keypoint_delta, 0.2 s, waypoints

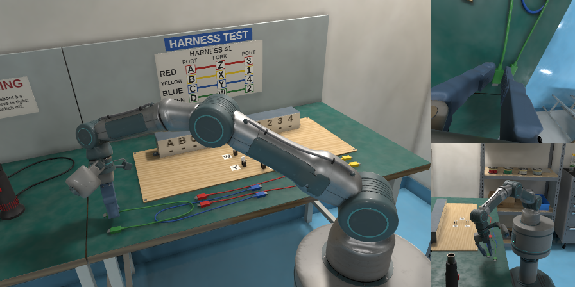R -351 637 783, 9 96 -26, 31 -27 -91, 17. Base. Camera 679, -3 47 88, 100 7 0

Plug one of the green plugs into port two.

R500499511498498494489500500 B500500500
